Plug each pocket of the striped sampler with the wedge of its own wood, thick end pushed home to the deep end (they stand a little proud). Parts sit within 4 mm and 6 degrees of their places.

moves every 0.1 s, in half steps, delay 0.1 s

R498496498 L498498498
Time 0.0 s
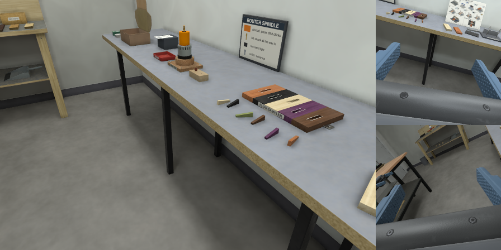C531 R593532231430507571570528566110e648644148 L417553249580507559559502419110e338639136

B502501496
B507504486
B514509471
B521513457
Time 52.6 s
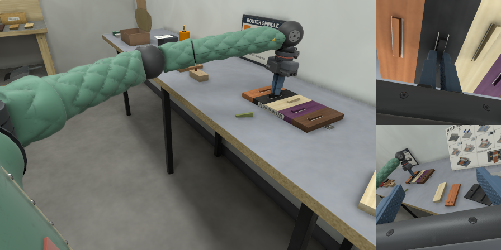C531 R601531253538507592588529462110e546643170 L582597475492600495548500412008e462560462

L496522499
L496524499
L496522499
L496520499
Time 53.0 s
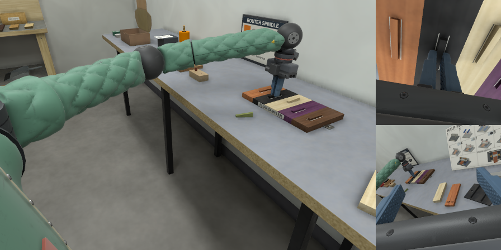C531 R601531252538507592588529462110e546643170 L582598475493600495548499412008e461561462

hold
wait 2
L496508499
L496502499500500502512
L496500499
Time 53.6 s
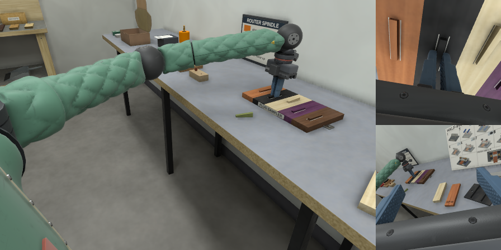C531 R601532253538507592588529462110e546643170 L582599475493600495548499413008e462561462

hold
hold
hold
hold
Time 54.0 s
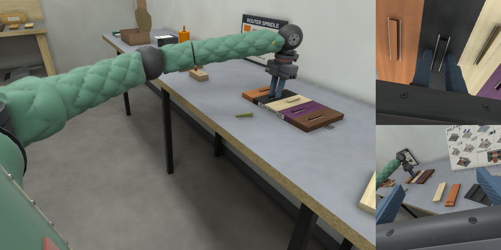C531 R601531253538507592588529462110e546643170 L582599475492600495548500413020e462561462

hold
L498490500
L498480500
L498470500
L500464500502500498480
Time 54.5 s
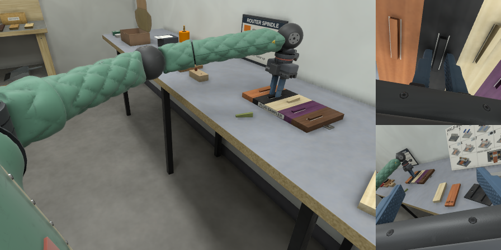C531 R601531253538507592588529462110e546643170 L582598475492600495548500412020e462560462

L519460493506500489500
L543460485512500480500
L580478473518500468500
L603502467521500461500
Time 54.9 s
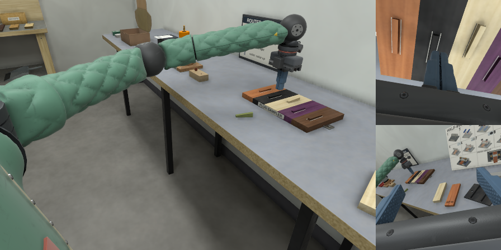C531 R601531253538507592588529462110e546643170 L587590474499600500548500413000e463557462

L582524473518502467500
L541530487512500476500
L509520497
hold
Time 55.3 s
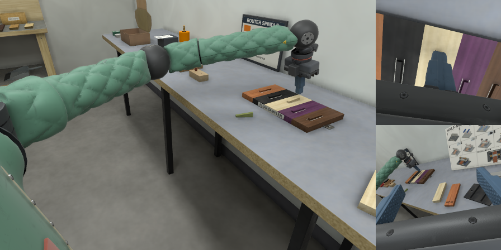C531 R602532253538507592588529462110e546643170 L603594469520597512548500412000e466560460

L498496500
hold
hold
L498504500
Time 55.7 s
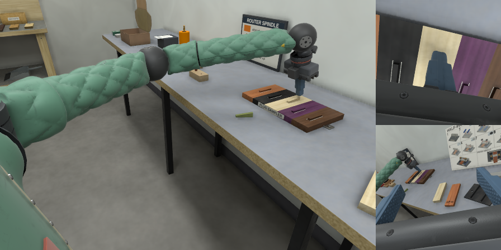C531 R601531253538507592588529462110e546643170 L603595469522597512548500413000e465561460

L500512500500502498500
L500520500
L498524502
L498530502
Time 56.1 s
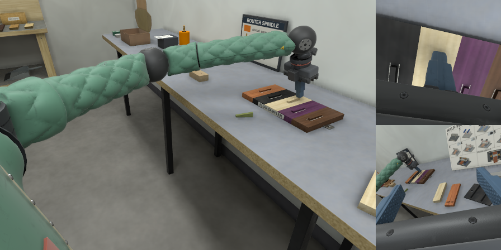C531 R601531253538507592588529462110e546643170 L603596469523596512548500412000e465562461

L498538502
L496540501
L496542501
hold
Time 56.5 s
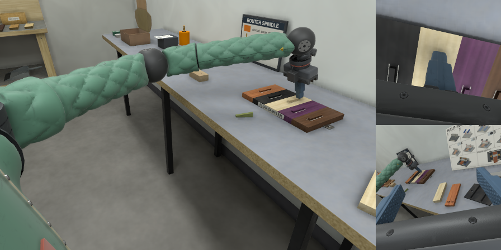C531 R601531252538507592588529462110e546643170 L604597469524596513548500412000e465563461

hold
hold
L496518501
L496498501499498504526
L493482503
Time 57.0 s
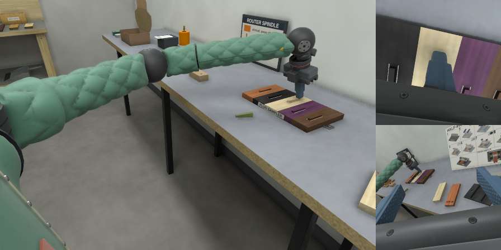C531 R601532253538507592588529462110e546643170 L604597469524596513548500412000e465563460

L491466507
L477438514
L465418525
L451412540502500498500
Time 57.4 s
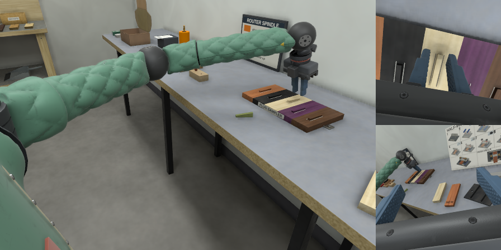C531 R602531253538507592588529462110e546643170 L602592470523597513548500413026e464560461

L443422549503502496500
L435428560503500496500
L433434562503500496500
L431434561503500496500
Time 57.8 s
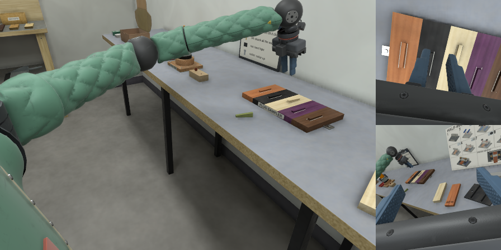C531 R601531253538507592588529462110e546643170 L591575480525596514548501412026e454553466

L431438561503500496500
L436448556502500498500
L445458548502500498500
L464472532
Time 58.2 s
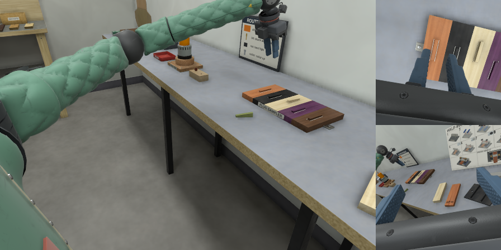C531 R601531253538507592588529462110e546643170 L577563493527595516548501412026e443549470

L476482520
L491494507
hold
hold
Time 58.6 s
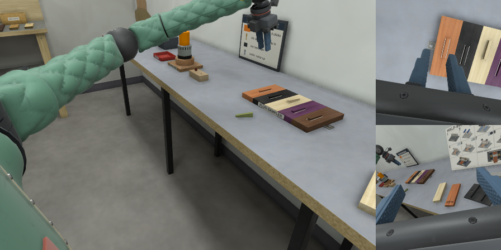C531 R601531253538507592588529462110e546643170 L572559497527595517548502412026e439548471

hold
L504504490500500502474
L512514480499500504500
L527532460497500508500
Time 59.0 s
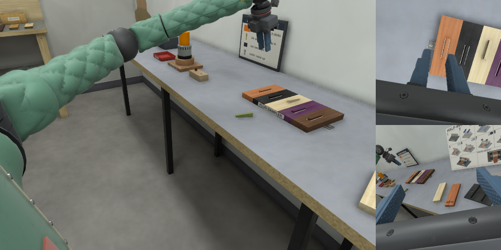C531 R601531253538507592588529462110e546643170 L573560496526595517548502412013e439548471

L540546446492500511500
L550558433490498512500
L552562430491498515500
L548564431491500515500
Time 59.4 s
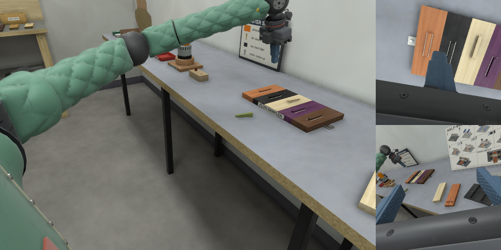C531 R602532253538507592588529462110e546643170 L582570485519598512549501413000e449550468

L548566431489500514500
L543568438489500514500
L540568442491500515500
L530564454492500513500
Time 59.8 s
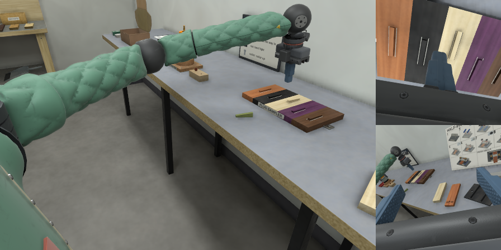C531 R601531253538507592588529462110e546643170 L592585471507600505548501412000e463555462

L519552469492500511500
L509534485
L501518494497500504500
L498506500
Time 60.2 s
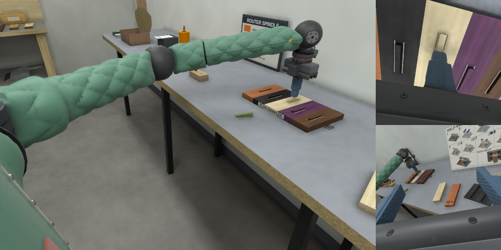C531 R601532253538507592588529462110e546643170 L597595465501600501548500413000e471559457

hold
hold
hold
L498502502
L498510502
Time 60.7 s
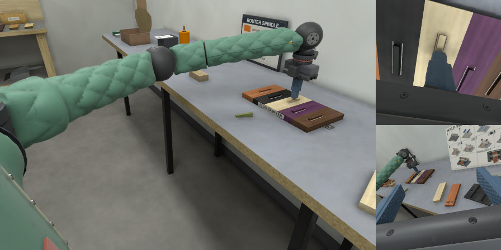C531 R601531253538507592588529462110e546643170 L597596465500600500548500412000e471560457

L496518499
L496522499
L496530499
L498538502
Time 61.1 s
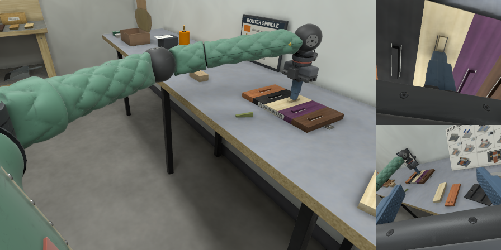C531 R601531252538507592588529462110e546643170 L597598465500600500548500412000e471561457

L498546502
L498552502
L498554502
L498554502
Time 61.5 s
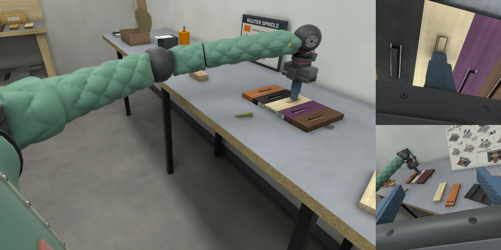C531 R601531252538507592588529462110e546643170 L597598465501600501549500413000e472561457

hold
hold
hold
L496536501
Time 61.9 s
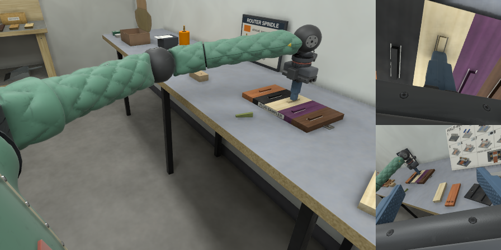C531 R601532252538507592588529462110e546643170 L597598465501600500549500413000e472562456

L496518501
L498506502
L496494501500500500526
L496474501
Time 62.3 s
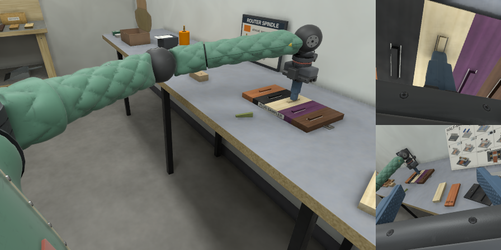C531 R602532253538507592588529462110e546643170 L597598465499600500549500413000e472561457

L489452506503500496500
L465418516506500489500
L437400534511500482500
L418406551517500470500
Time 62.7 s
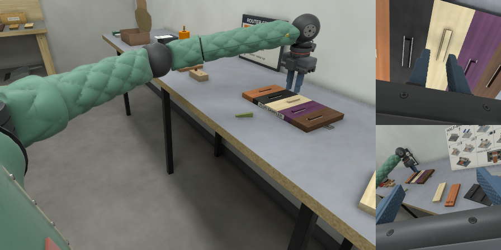C531 R602532253538507592588529462110e546643170 L593587468504600503549500413026e468557459

L418432551522500465500
L436462540517500470500
L464480522511500482500
L486494508505500493500
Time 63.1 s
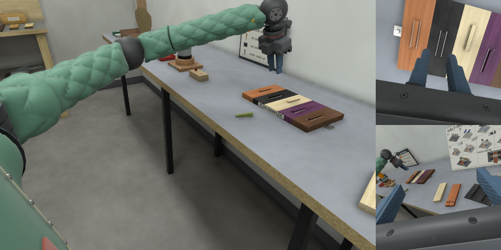C531 R601531253538507592588528462110e546643170 L579574477525595516549502413026e444555470

hold
hold
hold
hold
